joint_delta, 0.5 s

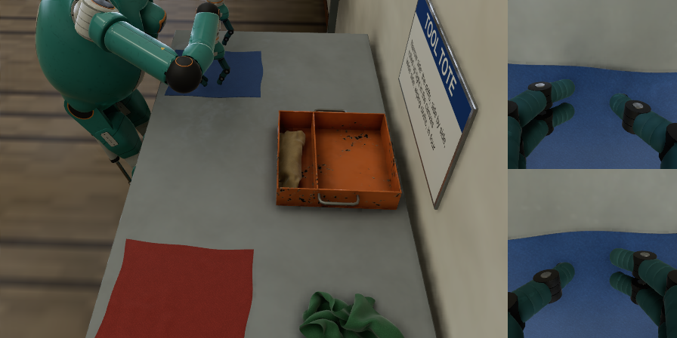R joints 84 58 -64 130 83 -93 -91, 354 -128 54, -1 -1 -100, -100 -1 1, 30, tips 0 -24 146, 12 23 147, -12 23 147. L joints 82 55 -62 130 -99 95 91, 350 114 55, 0 -1 -100, 100 0 0, 30, tips 0 24 146, 12 -23 147, -12 -23 147. Torso joints 440. Base. Camera 546 -1487 1022, -3 70 -71, 100 4 0

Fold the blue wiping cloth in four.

R463490471488442524489501t500499500i500500500m500500500 L464487470487441477490501t500500500i500500500m500501500 B500500500
